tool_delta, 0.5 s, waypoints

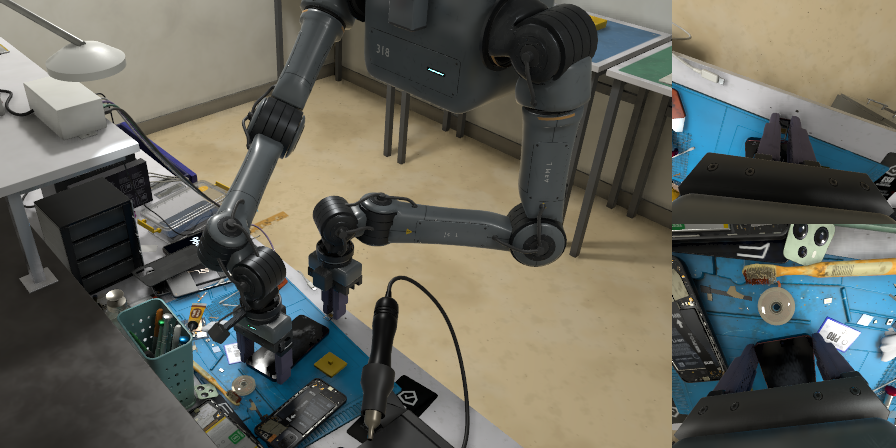R -120 894 853, 0 100 0, -80 0 59, 76. L 4 883 991, 0 100 0, 76 0 -65, 15. Base. Camera 910, 0 57 82, 100 -1 0

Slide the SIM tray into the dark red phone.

R500500500500500500494 L496503507500500492495 B500500500
